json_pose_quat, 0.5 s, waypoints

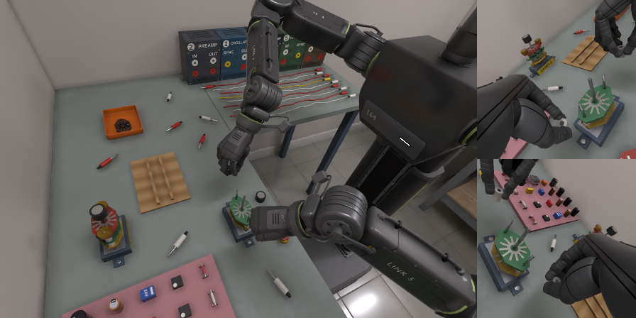R 537 -78 135, -1 3 -100, 91 42 0, 4, tips 13 30 104, 17 43 105, 3 49 105, -11 42 102, -23 43 92. L 543 76 133, -13 -28 -95, -91 42 0, 4, tips 13 -25 105, 14 -45 106, 6 -38 55, -8 -35 50, -18 -34 45. Base. Camera 738 275 619, -34 -59 -73, -91 41 9
{"right": {"position": [0.537, -0.078, 0.135], "rotation": [0.014, -0.536, -0.844, -0.010], "gripper": 0.004, "thumb": [0.013, 0.030, 0.104], "index": [0.017, 0.043, 0.105], "middle": [0.003, 0.049, 0.105], "ring": [-0.011, 0.042, 0.102], "little": [-0.023, 0.043, 0.092]}, "left": {"position": [0.543, 0.076, 0.133], "rotation": [0.131, 0.530, -0.834, 0.084], "gripper": 0.004, "thumb": [0.013, -0.025, 0.105], "index": [0.014, -0.045, 0.106], "middle": [0.006, -0.038, 0.055], "ring": [-0.008, -0.035, 0.050], "little": [-0.018, -0.034, 0.045]}, "base": [0.000, 0.000, 0.000]}

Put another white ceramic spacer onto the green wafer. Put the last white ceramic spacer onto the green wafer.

{"right": {"position": [0.546, -0.031, 0.133], "rotation": [0.014, -0.536, -0.844, -0.011], "gripper": 0.000, "thumb": [0.012, 0.034, 0.104], "index": [0.017, 0.042, 0.104], "middle": [0.003, 0.045, 0.103], "ring": [-0.011, 0.041, 0.102], "little": [-0.023, 0.042, 0.092]}, "left": {"position": [0.547, 0.037, 0.133], "rotation": [0.131, 0.529, -0.834, 0.084], "gripper": 0.001, "thumb": [0.015, -0.034, 0.103], "index": [0.014, -0.043, 0.104]}}
